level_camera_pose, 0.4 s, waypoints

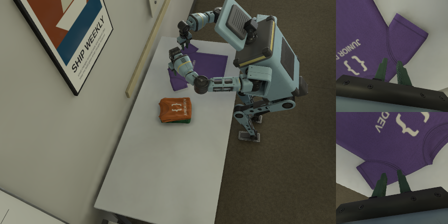R -24 1571 1646, 0 100 0, -84 0 -53, 27. L -91 1570 1385, -1 100 0, -85 0 -52, 25. Base. Camera 1638, -9 83 55, 99 10 0
R494893662500600500416500447027 L477893596499600500415500448025 B500500500

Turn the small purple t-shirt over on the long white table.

R498892660500600499430500429027 L481892594500600501430500429030
